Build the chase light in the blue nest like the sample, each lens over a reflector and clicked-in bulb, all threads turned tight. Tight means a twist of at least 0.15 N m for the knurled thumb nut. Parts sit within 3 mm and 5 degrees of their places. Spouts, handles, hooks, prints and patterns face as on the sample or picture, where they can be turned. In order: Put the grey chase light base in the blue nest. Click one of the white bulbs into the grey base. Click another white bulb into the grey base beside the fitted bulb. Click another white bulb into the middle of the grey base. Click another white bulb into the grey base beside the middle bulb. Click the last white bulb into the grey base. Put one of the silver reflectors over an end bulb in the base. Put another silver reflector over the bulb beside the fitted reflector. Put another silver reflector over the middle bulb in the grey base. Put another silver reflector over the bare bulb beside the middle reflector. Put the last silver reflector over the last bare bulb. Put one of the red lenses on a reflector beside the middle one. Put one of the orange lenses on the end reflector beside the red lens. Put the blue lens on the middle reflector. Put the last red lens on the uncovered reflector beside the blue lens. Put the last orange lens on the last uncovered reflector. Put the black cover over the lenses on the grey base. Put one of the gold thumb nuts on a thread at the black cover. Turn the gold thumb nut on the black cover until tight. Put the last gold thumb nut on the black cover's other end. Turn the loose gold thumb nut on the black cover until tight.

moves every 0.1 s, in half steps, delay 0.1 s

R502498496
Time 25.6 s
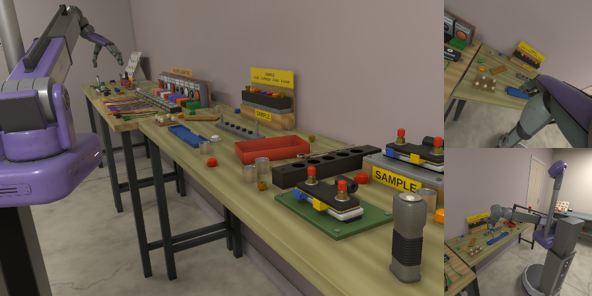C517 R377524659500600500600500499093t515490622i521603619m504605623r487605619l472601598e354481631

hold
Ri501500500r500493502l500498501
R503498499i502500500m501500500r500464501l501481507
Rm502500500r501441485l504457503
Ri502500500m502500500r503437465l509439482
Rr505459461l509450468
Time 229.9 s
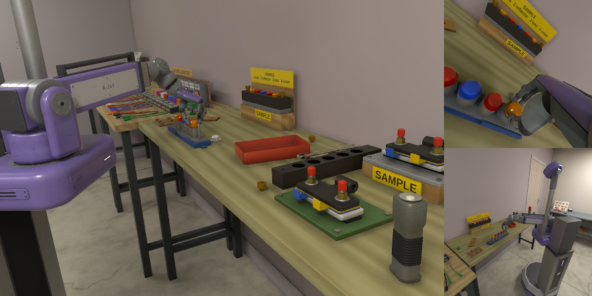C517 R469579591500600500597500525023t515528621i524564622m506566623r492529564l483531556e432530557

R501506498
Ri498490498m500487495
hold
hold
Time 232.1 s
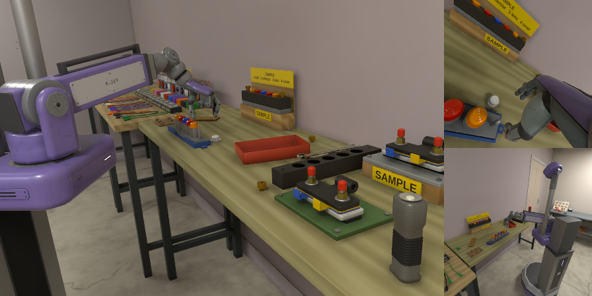C517 R484571574499600501600501508066t515507622i524588623m506588623r492531576l482532566e443523547

R577504417498536499500
R577504417499536498500
R579504416499536498500
R577504415498538499500
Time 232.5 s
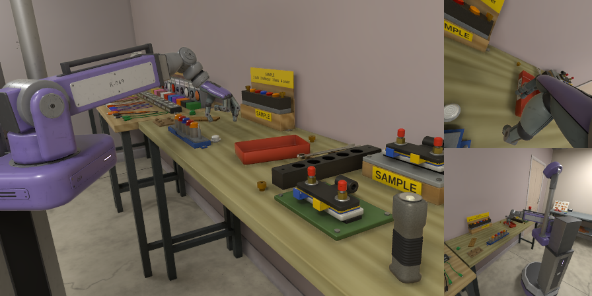C517 R500572558500600501599500483068t515506622i524589623m506589623r491531579l482532570e455524539

R579504416498538499500
R579504416498536499500
R577504417499536498500
R577504415499538498500
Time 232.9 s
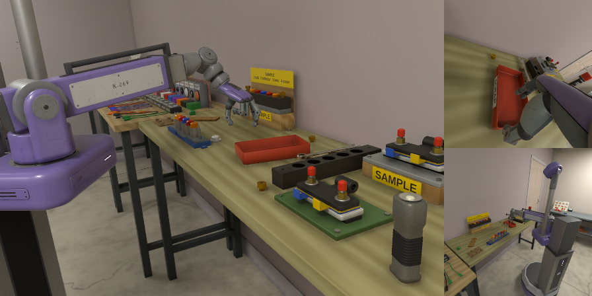C517 R516573540499600501591501458068t515506622i524589623m506589623r491531579l482532570e470525532

R577504417498536499500
R579504416498536499500
R579504416500538500500
R577504415501538498500
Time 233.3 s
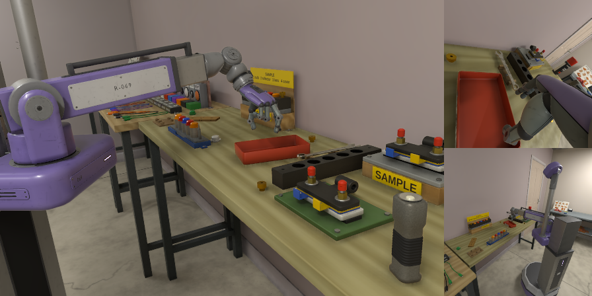C517 R533574523499600501576501435068t515506622i524589623m506589623r491531579l482532570e488525525

R577504417499536498500
R576502419498536499500
R577502417498536499500
R575504417498536499500
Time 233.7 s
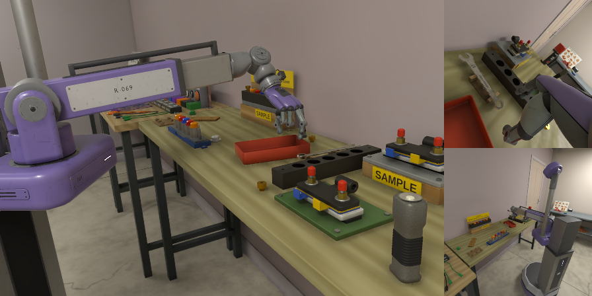C517 R549575506499600501557501418068t515506622i524589623m506589623r491531579l482532570e507526516

R574506419498532499500
R570506426499524498500
R557508437499514498500
R537510456
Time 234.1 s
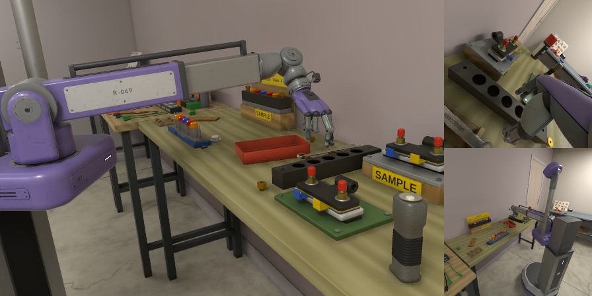C517 R563577491500600500541500409068t515506622i524589623m506589623r491531579l482532570e524527507

R522508473500502500500
hold
hold
R496498499
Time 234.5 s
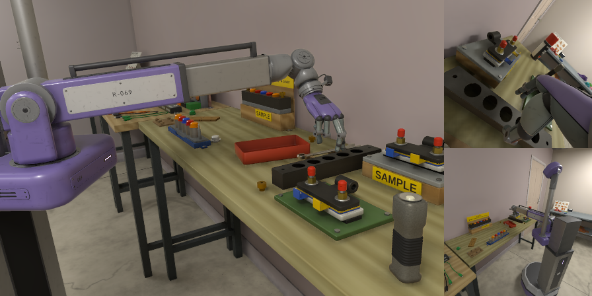C517 R566578488499600500541500409068t515506622i524589623m506589623r491531579l482532570e528528505

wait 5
R496496499
hold
R496498499
hold
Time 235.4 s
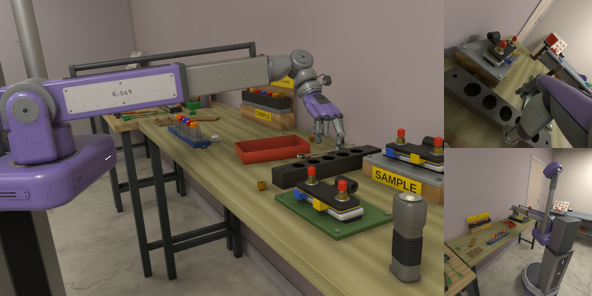C517 R566578488500600500541500409068t515506622i524589623m506589623r491531579l482532570e527528505

hold
R498508499
R498518499
R498532499
R499540498
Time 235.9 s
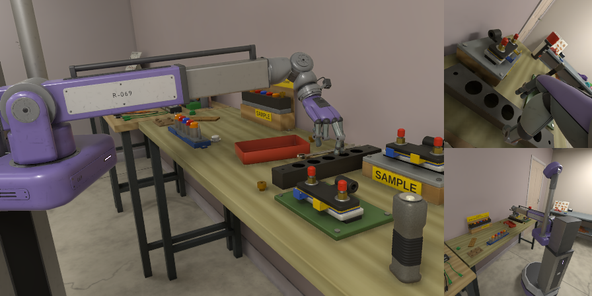C517 R566582488500600500541500409068t515506622i524589623m506589623r491531579l482532570e527532505

R499538498
R499530498i500499500m500499500
R498520499t500504500i500495500m500495500
R498512499t500507500i500492500m500492500
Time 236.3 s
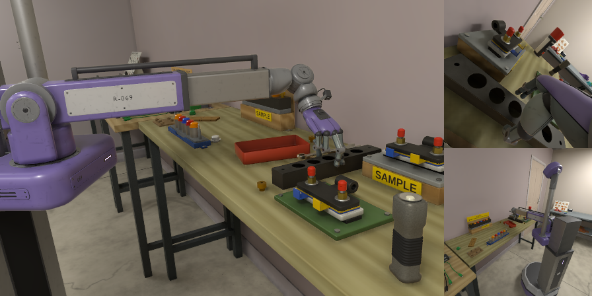C517 R566589488500600500541500409066t515506622i524587623m506588623r491531579l482532570e527538505

Rt500510500i500490500m500489500
R497500497t500509500i500489500m500489500
Rt500507500i500495500m500494499
Rt500495500i499500500m500499499
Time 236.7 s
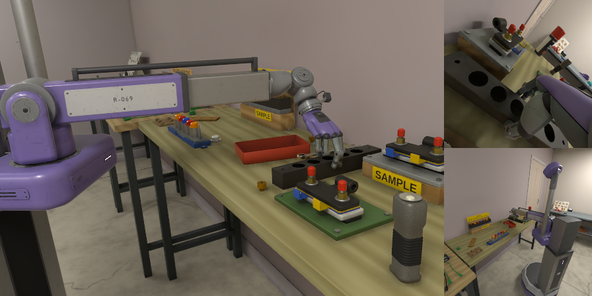C517 R566590488500600500541500409049t515514622i524578623m506578623r491531579l482532570e527539505

Rt501510498i499494499m500493498r501499497l501500499
Rt502524494i498486498m500486496r501499496l501499496
R498494499t503535490i498480497m499480494
R498474499r500499496l501499496
R498450501t503536488i498478496m499478493r500499496l501499496
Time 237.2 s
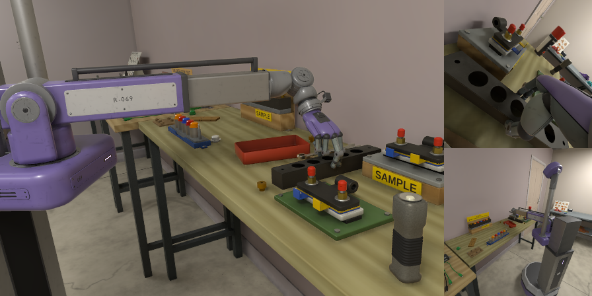C517 R566590488499600500541500409046t515515622i523576623m506576623r492530575l483532566e527537505

R487424511i499478496r500499496
R474412526501498498500r500499496l501500496
R451428551500490500500r500499496l501500496
R434458573500480500500
